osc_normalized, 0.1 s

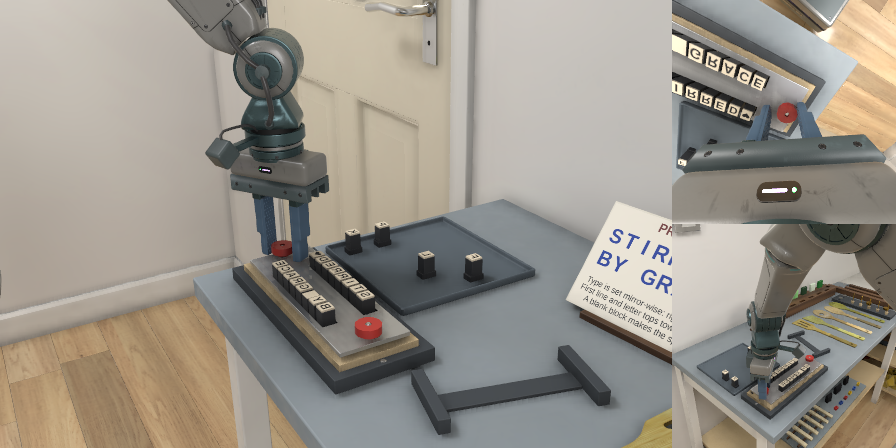R 500 113 46, 0 -1 -100, -61 79 -1, 36. Base. Camera 283 -721 440, 30 87 -39, 94 -34 -5

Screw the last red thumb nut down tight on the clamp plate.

[-0.001, -0.003, -0.001, 0.001, -0.001, 0.350, 0.35, 0.000, 0.000, 0.000]
